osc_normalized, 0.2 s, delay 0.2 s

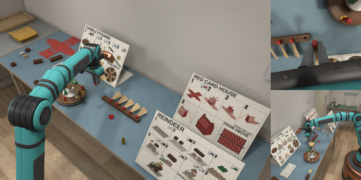R 847 122 131, 1 -1 -100, 19 98 -1, 12. Base. Camera -66 -524 1081, 68 29 -68, 40 -91 1

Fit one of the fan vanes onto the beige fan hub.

[-0.048, 0.266, 0.238, -0.016, -0.003, 0.140, 0.99, 0.000, 0.000, 0.000]
